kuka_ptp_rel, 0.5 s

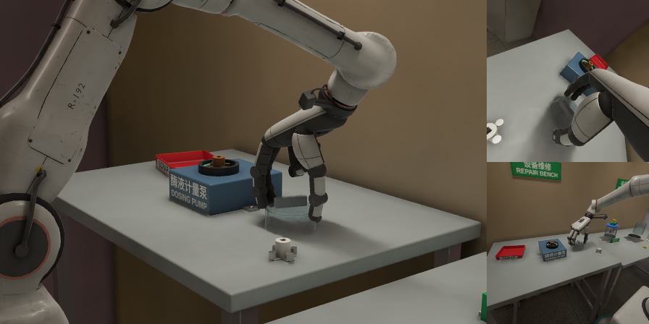R joints 11 24 90 11 91 -138, 606 28 44, -1 0 -100, 4 100 0, 92, tips 20 10 177, 34 123 178, 8 124 178, -14 59 81, -31 59 73. Torso joints 359. Camera -326 -796 408, 69 69 -23, 71 -70 0

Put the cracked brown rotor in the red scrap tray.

PTP_REL {A1 -3.66, A2 -3.73, A3 -5.71, A4 -2.62, A5 5.84, A6 7.23}
GRIP(101.7)
SET_thumb({thumb_x 0.6, thumb_y -0.7, thumb_z 0.0})
SET_index({index_x 0.4, index_y 1.4, index_z 0.1})
SET_middle({middle_x 0.1, middle_y -0.2, middle_z 0.1})
SET_ring({ring_x -0.1, ring_y -0.3, ring_z 7.6})
SET_little({little_x 1.4, little_y -3.8, little_z 8.4})
